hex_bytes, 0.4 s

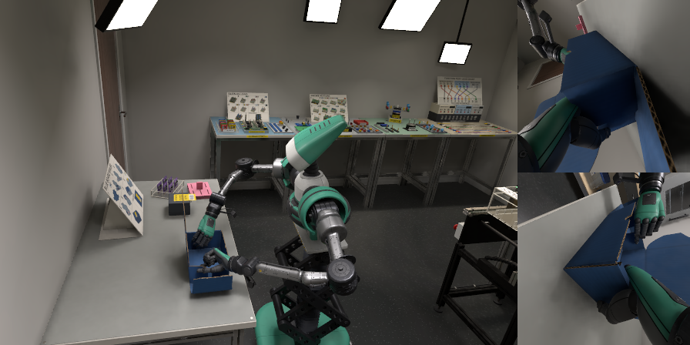R -203 974 1393, -50 87 -3, 16 6 -99, 4, tips 13 39 122, 22 57 124, 4 58 123, -12 59 121, -27 58 109. L -168 925 1162, -92 34 -21, 23 4 -97, 0, tips 13 -39 124, 17 -53 125, 7 -45 63, -10 -43 56, -22 -41 51. Base. Camera 1845, 3 40 92, 100 -7 0

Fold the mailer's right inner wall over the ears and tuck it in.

8038017FA800800800FFF80480E7F17F47F17F27FB7E47F18037F47FE7FC7E18025C28327287FD850806FE680E8638007F77967FF80181280F803804817800800800800800800
